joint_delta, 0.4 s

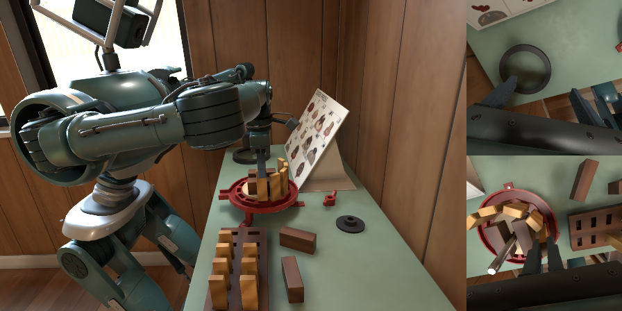R joints 98 7 -95 99 -82 85 -98, 369 51 155, 0 0 -100, 17 -99 0, 11. L joints 116 110 -103 128 -89 103 -1, 258 450 169, 1 -1 -100, -35 -94 1, 91. Torso joints 330. Base. Camera 487 -607 480, -26 89 -38, 97 24 -10

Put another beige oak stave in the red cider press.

R495501493505487492505489 B500500500
